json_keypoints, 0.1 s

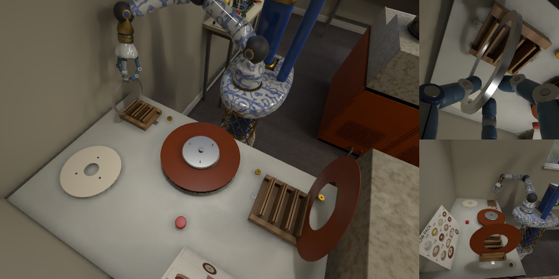R 384 -461 201, 35 8 -93, -2 100 8, 23, tips 0 -19 147, 17 10 147, -17 10 147. Base. Camera 887 161 810, -53 -20 -82, -46 88 8
{"arm": {"points": [342.1, -470.7, 313.5, 384.0, -482.4, 199.7, 383.2, -440.0, 203.0], "thumb": [0.0, -19.0, 146.8], "index": [17.0, 9.8, 146.6], "middle": [-16.6, 9.7, 146.7]}, "base": [0.0, 0.0, 0.000]}

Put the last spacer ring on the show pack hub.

{"arm": {"points": [342.4, -471.5, 312.6, 384.3, -483.8, 198.8, 383.5, -441.3, 201.9], "thumb": [0.0, -18.9, 146.1], "index": [16.9, 9.8, 146.6], "middle": [-16.6, 9.6, 146.8]}, "base": [0.0, 0.0, -0.001]}
